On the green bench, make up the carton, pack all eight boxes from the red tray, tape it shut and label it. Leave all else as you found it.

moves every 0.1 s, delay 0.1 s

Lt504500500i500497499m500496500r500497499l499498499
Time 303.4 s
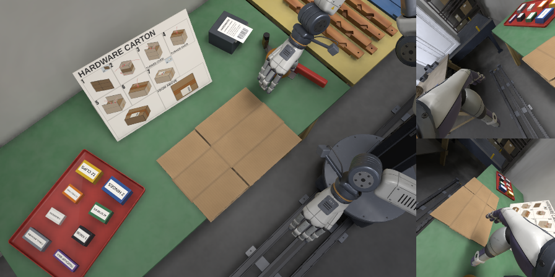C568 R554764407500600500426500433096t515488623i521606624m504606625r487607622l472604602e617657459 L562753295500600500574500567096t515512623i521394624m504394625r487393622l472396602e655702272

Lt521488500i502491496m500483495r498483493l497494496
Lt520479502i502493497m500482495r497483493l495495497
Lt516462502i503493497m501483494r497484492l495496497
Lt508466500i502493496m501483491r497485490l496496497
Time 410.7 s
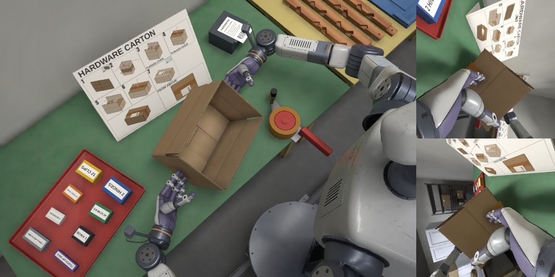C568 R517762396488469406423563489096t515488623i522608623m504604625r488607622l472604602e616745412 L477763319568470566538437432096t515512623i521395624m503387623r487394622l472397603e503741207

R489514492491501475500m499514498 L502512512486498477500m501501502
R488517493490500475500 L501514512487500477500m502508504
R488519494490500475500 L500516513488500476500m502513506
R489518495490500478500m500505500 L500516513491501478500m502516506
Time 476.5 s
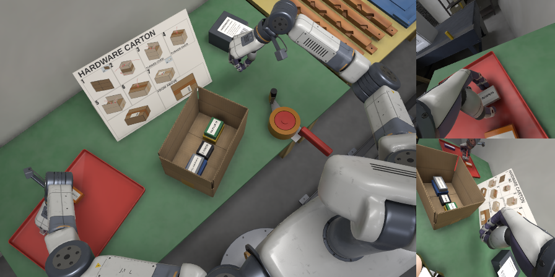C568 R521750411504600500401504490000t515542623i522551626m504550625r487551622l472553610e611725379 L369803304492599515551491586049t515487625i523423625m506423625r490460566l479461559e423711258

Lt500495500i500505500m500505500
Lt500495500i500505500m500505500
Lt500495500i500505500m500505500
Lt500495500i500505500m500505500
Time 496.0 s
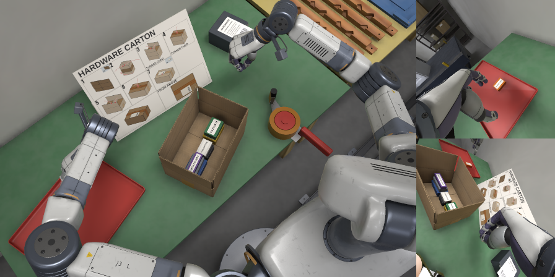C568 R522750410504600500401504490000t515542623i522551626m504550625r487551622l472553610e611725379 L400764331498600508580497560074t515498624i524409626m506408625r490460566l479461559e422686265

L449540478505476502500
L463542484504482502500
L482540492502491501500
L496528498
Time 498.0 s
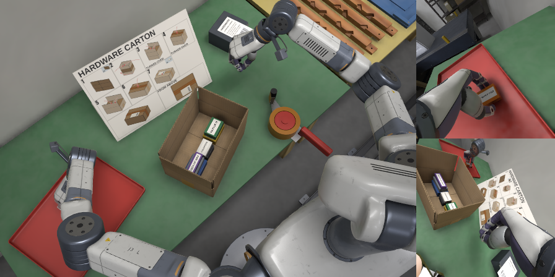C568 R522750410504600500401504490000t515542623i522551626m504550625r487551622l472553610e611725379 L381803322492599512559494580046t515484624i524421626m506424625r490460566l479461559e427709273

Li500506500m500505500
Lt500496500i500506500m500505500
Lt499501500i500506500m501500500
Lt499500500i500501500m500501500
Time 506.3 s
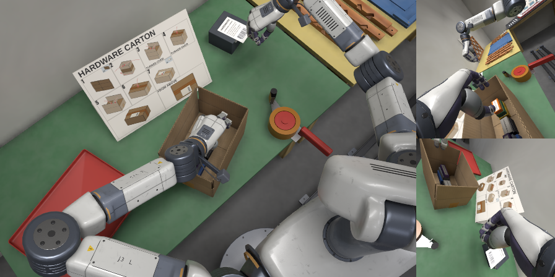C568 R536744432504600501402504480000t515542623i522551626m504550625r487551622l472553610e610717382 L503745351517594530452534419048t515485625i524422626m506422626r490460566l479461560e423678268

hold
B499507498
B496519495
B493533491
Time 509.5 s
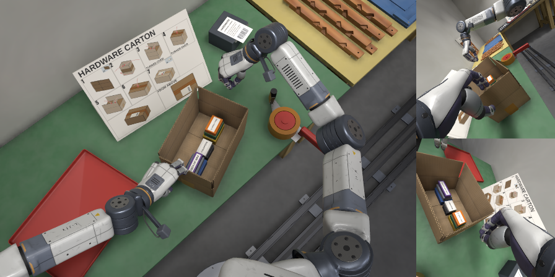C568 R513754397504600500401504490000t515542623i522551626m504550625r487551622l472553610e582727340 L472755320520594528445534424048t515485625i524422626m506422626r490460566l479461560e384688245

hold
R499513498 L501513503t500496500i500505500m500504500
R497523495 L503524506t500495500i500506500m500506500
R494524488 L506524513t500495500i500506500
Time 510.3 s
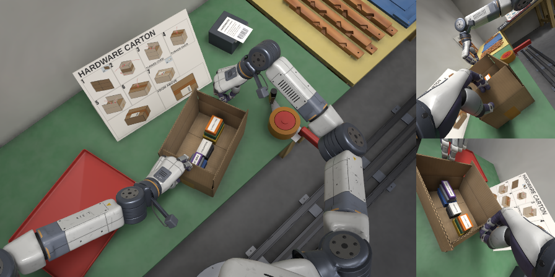C568 R509763388504600501401504490000t515541624i521551625m504550625r487551622l472553610e585733337 L476763329520594528445534424030t515477625i524433626m506432625r490460566l479461560e387696253

R488508477 L511510524t500495500i500507500m500504501
R489513478 L509514521t500495500i500507500m500504501
R490517480 L508517518t500495500i500507500m500503501
R492521484 L506521515t500495500i500507500m500504501
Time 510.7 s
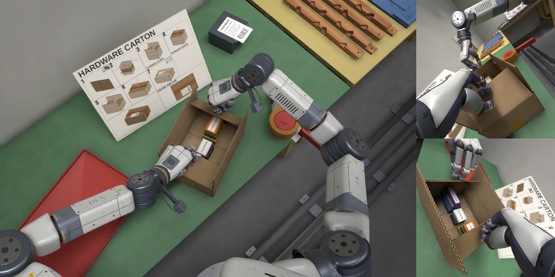C568 R505767380504600501401504490000t514540624i521550625m504549625r487551622l472553610e587737335 L480768338520594528445534424016t515472625i524441626m506441625r490460566l479461560e393699262

R493524488t501503499i501499500 L505524512t500494500i500507500m500504501e509518511
R495526492 L503527508t500494499m500504500
R497523495 L502524505t500494500i500504499m500505500
R498504498 L500506505t500495500m500505500
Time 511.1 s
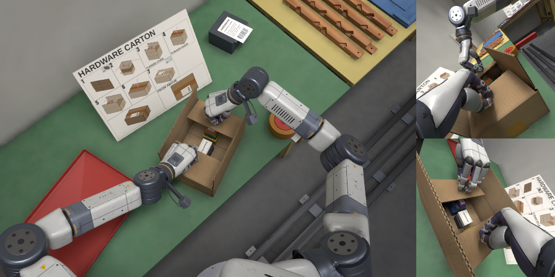C568 R503776375503600500401504490000t514540624i521549625m504549625r487551622l472553610e588741332 L482777342520594527445534424004t515465624i524448626m506445625r490460566l479461560e396706267

R500482501i500500499 L499486507
R505464503 L499471510t499496500
R510457502t500503499 L500464513t499495500
R517454500i500499500 L502462520498498502500t501490497i498505498m500504498r500500499l500500499
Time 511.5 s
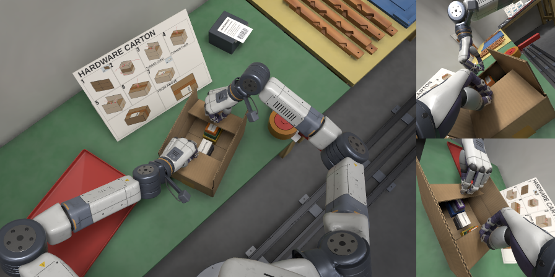C568 R504767375504600500401504490000t515541623i522551625m504549625r487551622l472553610e588740333 L482770345520594528445534424000t515461625i524450625m506450625r490460566l479461560e397702268

R524456497500501502500 L505467525495496506500t503477490i496511495m499511494r500500497l501500497
R532463490500507509500i499498500e541489488 L509478529491493512500t501486494i498507497m499507496
R537475482501512516500 L512492529488490516500t501494498i499504499m500503499r500500497l501499497e573434534
R537489476501516520500 L512499526488489517500t501499500i500502500m501500500r500500497l501499497e572455528
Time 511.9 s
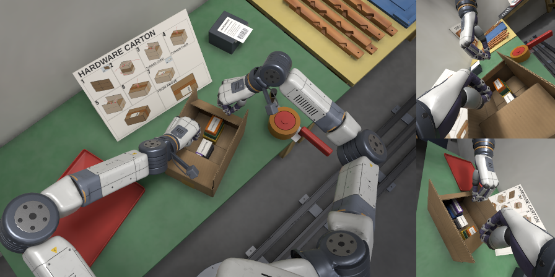C568 R514750372495600501400495496000t515541623i522551626m504550625r487551622l472553610e598733332 L484759356507598520448521417000t515457624i523450625m505452625r490460563l479461557e411678277

R532499473501518522500e575484447 L510501521489490516500e556481522
R523512472502517521500i500497499e572463446 L505502512492493510500t500499499i500501499m500500499r500499498l500499498e531497513
R515522472502515520500e558448453 Lr500499500l499500500e511502505
R506529478501510514500e532465471 Lr500499501l500500501
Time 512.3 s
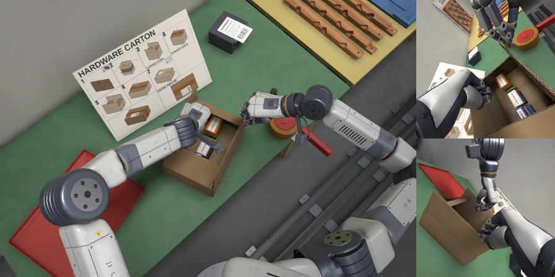C568 R525751362467594509408466519000t514541623i521551626m504550625r487551622l472553609e628726312 L487760363488599506456500410000t515459624i523451625m506450625r490460560l479460554e433667287

R499531488500505506500t501503500e509491490 Lt500496499m500501500
R495524496e499508499 L500501501500500501500i500499500m500501500
Rt501503499
Rt501504499i499497499 Lr500500499
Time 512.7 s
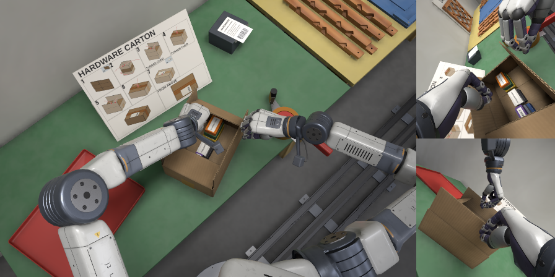C568 R524762357459591512413458525000t515541624i522551626m504550625r487551622l472553609e635719305 L486760363487599506456500410000t514460624i523452625m506451625r490459561l479460556e434667287

Rt501503499 Ll500500499
hold
R500500500i500497499 Lt500496498i501499500
hold
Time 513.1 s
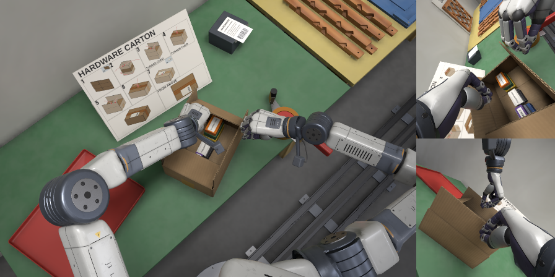C568 R524762357459591512413458525000t515541624i521551626m504550625r487551622l472553609e635719305 L486760362487599506456500410000t514460624i523452625m506451625r490459561l479460555e434667287

R501501501
Lt500497499
Li500498500
hold
hold
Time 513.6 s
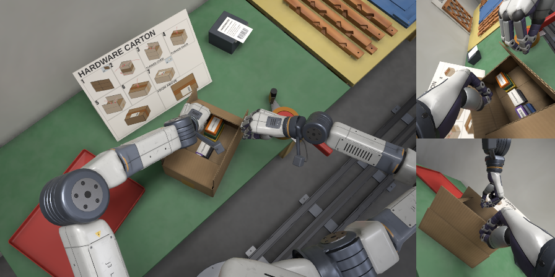C568 R525762357459591512413458525000t515541624i522551626m504550625r487551622l472553609e635719305 L486760363487599506456500410000t514460624i523452625m506451625r490459561l479460555e434667287

Li501496501
Lt499509502i505480504m500495501r500500502
Lt497532503i505455503m501469504r499499521l502502509
Lt500557496i502431491m502438496r496474548l500495534
Lt501561485i498433480m498430485r496430548l495459549
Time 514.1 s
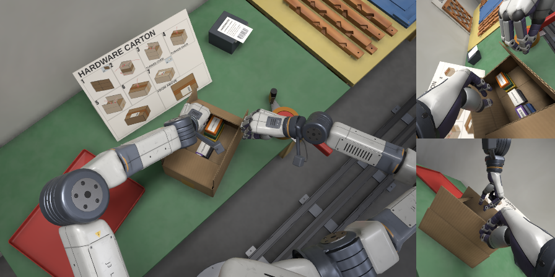C568 R525762357459591512413458525000t515541624i522551626m504550625r487551622l472553609e635719305 L486760363487599506456500410032t513477627i527426630m507434628r490461572l480462559e434667287

Lt500544483i495456479m497447479r496413523l490418525
Lt498526484i495481486r500433498l491419495
Lt501512491r502470490
Li498499497r502491495
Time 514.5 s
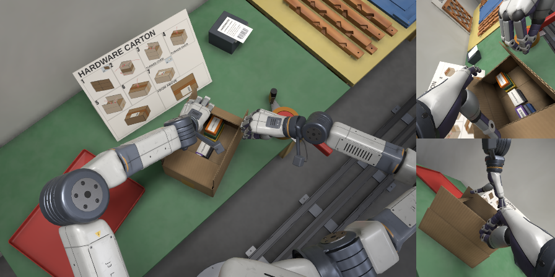C568 R525762357459591512413458525000t515541624i522551626m504550625r487551622l472553609e635719305 L486760363487599506456500410096t512533610i522371609m504371609r486374608l470383592e434667287

Lr501497498
L500503500t501501499
L500513500e494515504
L500524500i500499500e489528507
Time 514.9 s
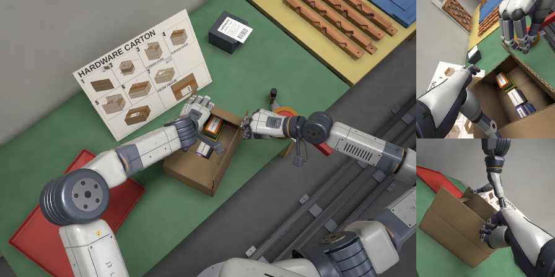C568 R525762357459591512413458525000t515541624i522551626m504550625r487551622l472553610e635719305 L486760363487599506456500410096t515536607i521371607m504369608r488370605l469375584e434667287

L500532501e486537507
L500533501e486541506
Ri499498499 L500530500e488539504
R500500500 L499525499e490534502
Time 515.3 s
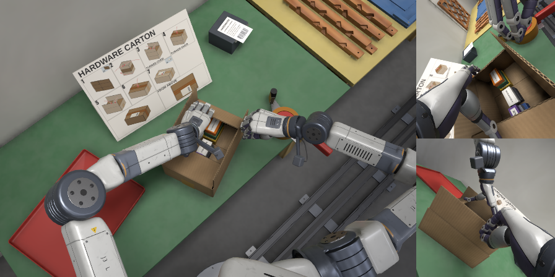C568 R525762357460591512413458525000t515541624i522551626m504550625r487551622l472553609e635719305 L487773363487599506456500410096t515537606i521369606m504369608r488370605l469375584e429681290

L500523499i500502501e491531500
L500522500m500501501e494529500
Ri500497499 L500522500e494531499
R497501502e500500501 L499520500t500499500e495528498
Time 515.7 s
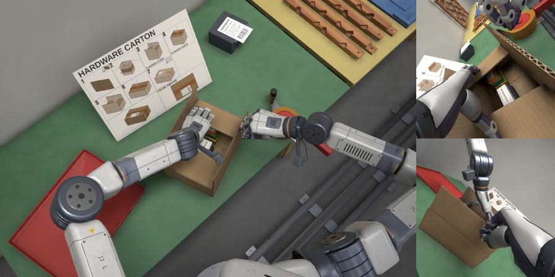C568 R525762357459591512413458525000t515541624i521552626m504550625r487551622l472553609e635719305 L487781363487599506456500410096t515537606i521370606m504369608r488370605l469375584e426694290

R489502506e491515506 L499514499
R481504510
R478506513 Lt501499501
R478509515
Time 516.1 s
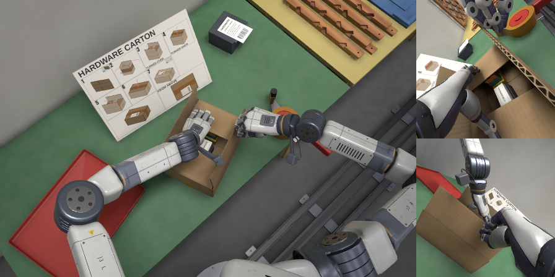C568 R520763359459591512413458525000t515541624i521551626m504549625r488550621l472553609e632725307 L487784363487599507456500410096t514536605i521371607m504369608r488370605l469375584e424701290

R480514515 Lt502500501i501500501m501502502
R484519516
R489524517t500503499
R494526517t500503499
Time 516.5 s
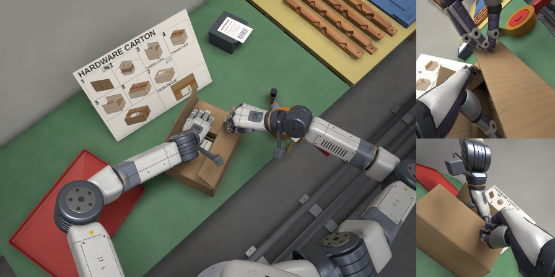C568 R512768365459590512413457525000t515541624i521550625m505549625r487551622l472553609e623735312 L487784363487599507456500410096t514536606i521370607m504369608r488370605l469375584e424701290

R499528518i500499500
R502527517 L499506500m501503501
R504524515t501504498i500497499 Lt502500500i501500500
R505519513t501517492i498487494m500495497 L499502500
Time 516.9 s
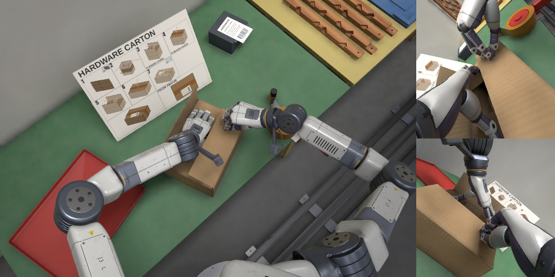C568 R512776371459590511413457525000t517544623i522553627m504550625r487551622l472553609e618741313 L487784363487599507456500410096t515536606i521370607m504369608r488370605l469375584e424701290

R504513508t503529483i497478489m500491495 L499489500m500503502e495496498
Rt504532480i497475487m501490494 L500475500m500503502
Rt505532481 L500462501t499500500m499500500
Rm501492496 L500457501i499500500m500498499
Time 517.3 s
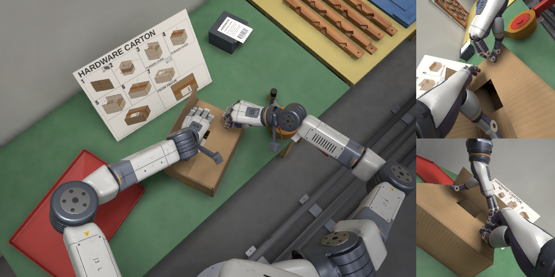C568 R512779373459590512413457525000t516549621i522553626m506548623r487551622l472553609e617743313 L486777362487599506456500410096t516536606i522370607m504372609r488370605l469375584e423699289

L497456500
Rt504530481 L492455499e491472491
L485454497e487471487
L481456496e485472484
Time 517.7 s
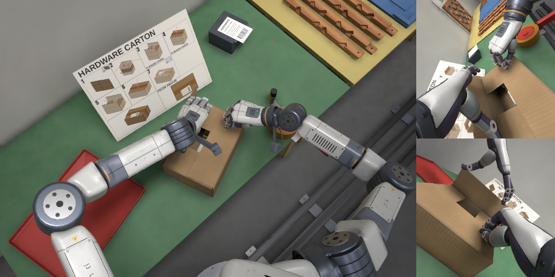C568 R513779373459590512413457524000t516550621i522553626m506548623r487551622l472553610e617743313 L484758362487599506456500410096t515536606i521370607m504370608r488370605l469375584e420688286

Rt504528481i497476488 L482461497e486478485
Rt503521487i498481491m499494498 L486470498e489485488
Rt501513492i499485494m498496499 L492485499e494492493
Rt500505496i500490497m498499501
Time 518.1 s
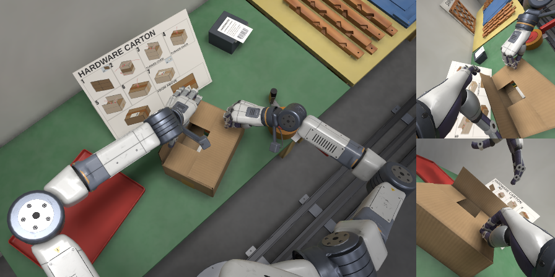C568 R513779373459590512413457524000t515549621i520554626m505548623r487551622l472553609e617743313 L477743360487599506456500410096t515536606i521370607m504370608r488370605l469375584e414679280

Rt500496500i501495499m499502502
Rt499493501i498499500m500503503
R502507502t499494501i499499500
Rt500505497i499493497m500500501 L500501502
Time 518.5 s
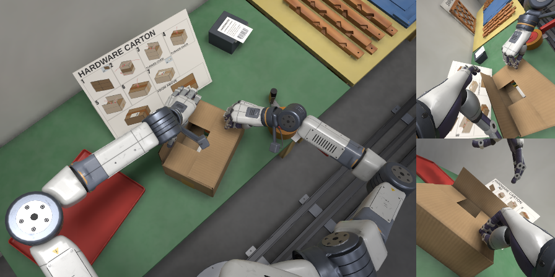C568 R512779373459590512413457524000t515545620i523553626m504547623r487551622l472553609e617743313 L477743360487599506456500410096t515536606i521370607m504370608r488370605l469375584e413678280

Rt502520490i498484493m500496499 Lt504497506i504499501m500505507r497504506l495504505
Rt505532481i497478488m501493496 Lt507487512
Rt505531482i495482490 Lt508477516i504499501m500505507r497502504
Rt505527484i495488493 Lt511481510i501497498m500500503r499497500
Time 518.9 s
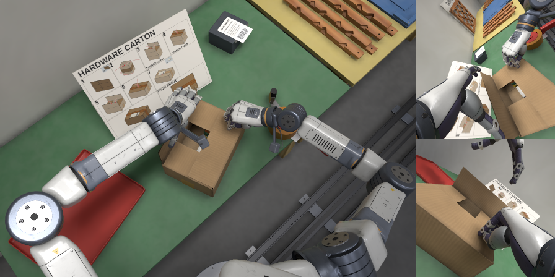C568 R512779373459590512413457524000t514551618i523545624m503547623r487551622l472553609e617743313 L477743360487599506456500410096t520529614i524369608m504374614r485372610l465379588e413678280

Ri497484491 Lt515472508i501496497m500498501r499495498
Lt516459504i500496497m500496500r499495498
Rt506523486m502491496 Lt511456502i500497498m500495499r499495497
Rt506522486i498483491 Lt505455497i500497498m500495499r500495497
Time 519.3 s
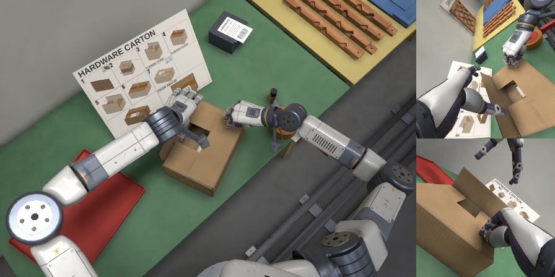C568 R513779373459590512413457525000t514554618i521547624m503549623r487551622l472553609e617743313 L477743360487599506456500410096t537492626i525365605m504371616r484367608l464379589e413678280

Rt504515491i499487495m501493498 Lt502456490m500495499r500495497
Rt501508495i500492497m499495499 Lt501464489m500495499r500497498
Rt501500498i502495498m499497500 Lt499477490m500495498
Rt501493501i504500500m500500501 Lt498488493m500495498
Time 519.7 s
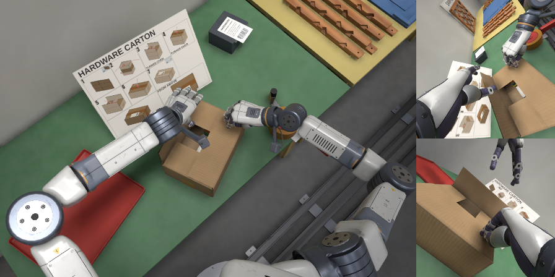C568 R513779373459590512413457525000t513553618i521548625m502549624r487551622l472553609e617743313 L477743360487599506456500410063t540441617i525362603m504364615r484361604l464379589e413678280

Rt499489502i501504501m501501502 Lt497495495m500495498
Rm500502502 Lt512493487m500495498
Lt516490483m500495497
Rt498491503i501504502 Lt514490483
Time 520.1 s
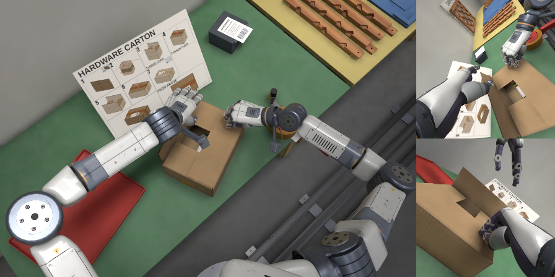C568 R513779373459590512413457525000t514551617i523547624m503548624r487551622l472553609e617743313 L477743360487599506456500410054t544429607i525362603m504358612r484361604l464379589e413678280

Rt497491503 L500502502t508490482
Rt497491502i502504502 Lt504491482m500499499
Lt502491483
Lt498494487
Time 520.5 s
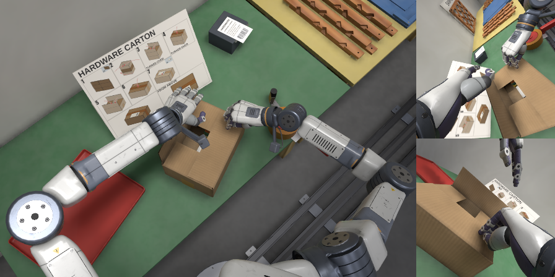C568 R513779373459590512413457524000t514550617i524548625m503548624r487551622l472553610e617743313 L477743360487599506456500410043t556416583i525362603m504355610r484361604l464379589e414678280

Lt497496491
Rt496492502i502504501 L500501502
L495505502501505494500
Rt496492502 L488512501503513487500t500499498
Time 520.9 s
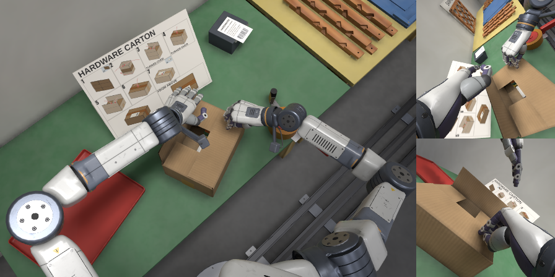C568 R513779373459590512413457524000t514549616i524547625m503548624r487551622l472553609e617743313 L477744360488599506455500410038t554411572i525362603m504355609r484361604l464379589e414678280

Rm500501501 L480517500505518482500
L478518502506520480500t501498497e467562477
Ri502506502 L478519503506520479500t501498497e477582478
L479521503506520479500e491585480
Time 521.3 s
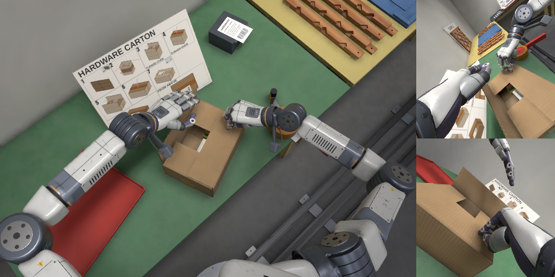C568 R512779373459590512413457524000t514548616i524547624m503548624r487551622l472553609e617743313 L471750360516598513436520425037t555410570i525362603m504355609r484361604l464379589e401696272

L477522502506521479500
L477522502507522479500
Ri499499499m500501501 L479524503506521479500
Ri498498499 L483527503505519480500
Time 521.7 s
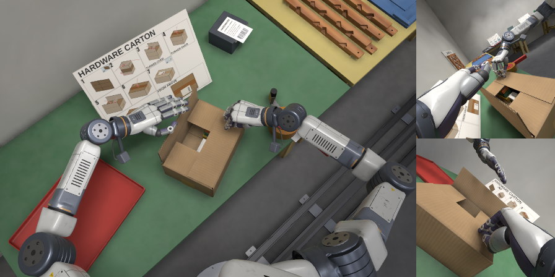C568 R512779373459590512413457524000t514546616i526553626m503548624r487551622l472553609e617743313 L463757361544589512427543447035t555409568i525362603m504355609r484361604l464379589e401726267

Rt496495502i498498499 L489530501504515485500t499500500
Ri498499500m501501501 L498531499502508493500
L506530495500503498500
L513525490
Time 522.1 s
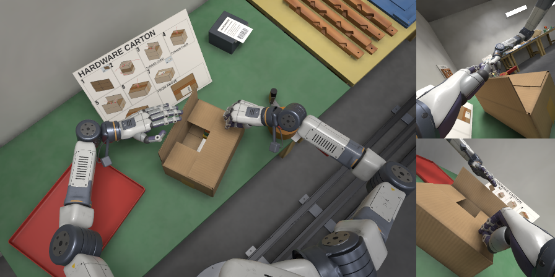C568 R513779373459590512413457525000t514546617i524551626m504549624r487551622l472553609e617743313 L460770360564577506430562465035t554409568i525362603m504355609r484361604l464379589e414737273

Rt495496502i499498499 L517519486t499501499e493514485
Rm500500501 L520513483t500501500e489512482
L522513481t502501500r501504504e491513481
L522518481t506502501r502506505e495514482
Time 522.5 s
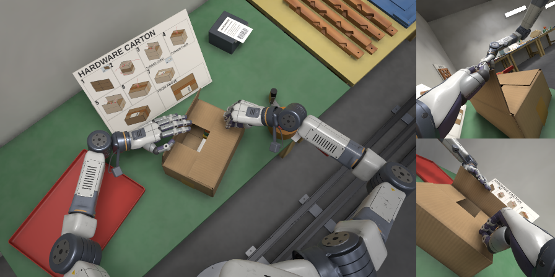C568 R513779373459590512413457525000t513544618i523550625m504549624r487551622l472553609e617743313 L467775354564576506430562465035t551408567i525362603m504355609r483358601l464379589e412742268

Ri499499500 L519523482t510503502r502508506
L517528483501500501500t512505503r502509507
Ri499498500 L512532485502500503500t512506503r500512510
L507535489503499505500t509505504r497511510
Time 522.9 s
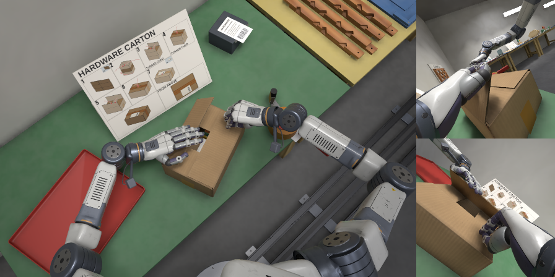C568 R513779373459590512413457525000t512543618i522550626m504550625r487551622l472553609e617743313 L476782347564577506429561465036t558410568i525362603m504355609r486360602l464379589e411748262

Rt498499501 L502535494503499506500
L500531497502499504500t502500499r496501502l498501500
L500527499r496500500e506505500
L500526500499499502500t499498497l498501500e507504502
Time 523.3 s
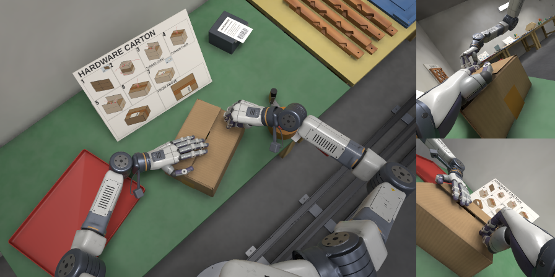C568 R513779373459590512413457525000t511542619i522548625m504549624r487551622l472553609e617743313 L477794345559580509426559468039t565413570i525362603m504355609r483361604l463380589e413753259

Ri500499500 L500520501t498498499r497501500l498501501
L500519501t498499501r499502501l497503504
Rm500499500 Lt498501503m500502502r501503502
L501518503499500500500m501503504r503506505l497506506
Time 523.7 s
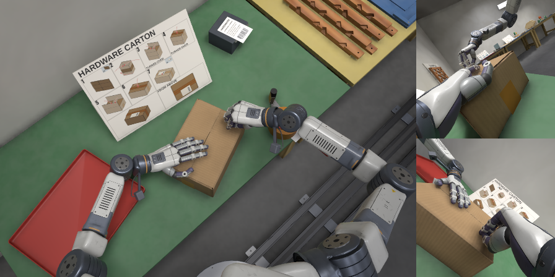C568 R513779373459590513413457524000t511543619i522548625m504550625r487551622l472553609e617743313 L477797344558581510425557468038t564410566i525362603m504353608r481359601l461378587e414753259

Lm501504505r504508507l498508508
hold
R500505503t498499500i500499500m500499500
R501492503t498490501i501508502m499510502r499510502l498509502 L501518501
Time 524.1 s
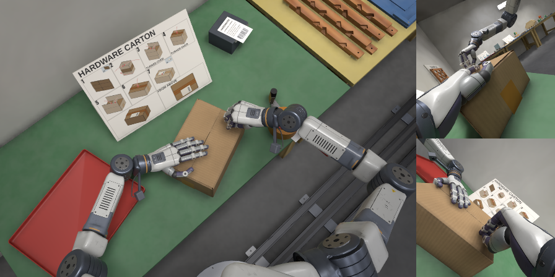C568 R513779373459590513413457524000t511543619i522548625m504550625r487551622l472553609e617743313 L477796345558581512425558469038t563411569i525362603m505354610r484361603l462380589e414753259

R504478506498501499500t498471503i501526504m499523503r499524502l498525502 Lt500497494m499497496r500500501
R517470520493507496500t500463502i500537502m500539500r499534501l500532500 Lt500496493m499495493r500501502
R532473534487514493500t502468501i500534500r501526499l501527498 Lt500497495m499495493
R547483546482520491500t502481500i498521498l502518496 Lt500499499i500502502m499498496
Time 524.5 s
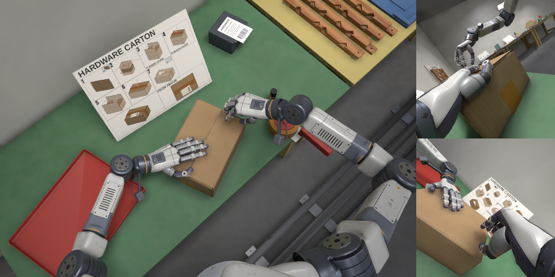C568 R518769377463593509413463533048t510513622i523575629m503579627r486578624l470580611e619738315 L477796345558581512425559469038t563408562i525361602m504351605r483360603l461380589e414753259

R557493549478524491500t502492501i499512498m501507499r501510498l502509497 Lt500501502i500504504m500503503r501504503
R563501545475526492500t502499501i499506498l501505498 Li500507506m501505506r501505504
R564506538474527493500t502500501
R561510527473527495500e503485505
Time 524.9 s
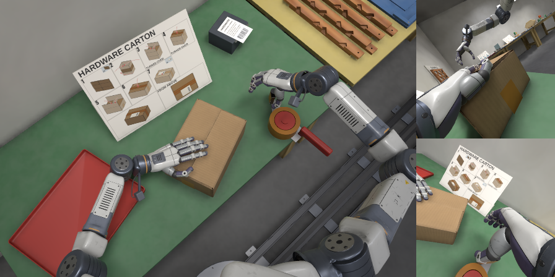C568 R542766393474596489428489569074t513502623i521591626m504591626r487591622l473591609e621729318 L477796345558581513425559470036t563409563i526362603m504352607r483361604l461380589e414753259

R559514520472527496500
R556518511472526497500t501500501
R551520504472526498500
R547523497471525499500
